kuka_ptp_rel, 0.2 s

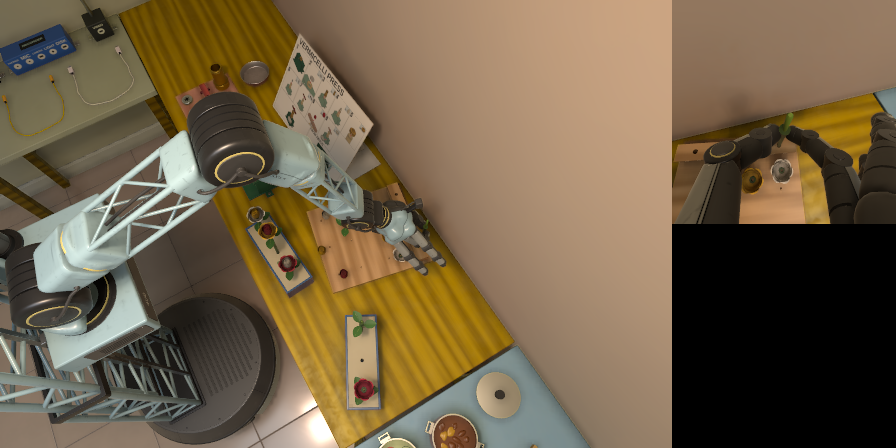R joints 7 56 -2 102 21 -22 77, 879 -162 183, 64 -24 -73, -31 -95 5, 3, tips 0 -15 176, 30 115 165, 0 11 178, -30 116 164. Torso joints 714. Base. Camera 468 -498 1401, 16 36 -92, 87 -49 -4

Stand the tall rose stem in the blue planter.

PTP_REL {A1 1.22, A2 -2.22, A3 0.30, A4 1.45, A5 -0.82, A6 0.77, A7 -0.32}
GRIP(0.0)
SET_thumb({thumb_x 0.0, thumb_y 1.1, thumb_z -0.3})
SET_index({index_x 0.0, index_y -4.6, index_z 3.0})
SET_middle({middle_x 0.0, middle_y -1.0, middle_z 0.3})
SET_ring({ring_x 0.0, ring_y -4.9, ring_z 3.3})
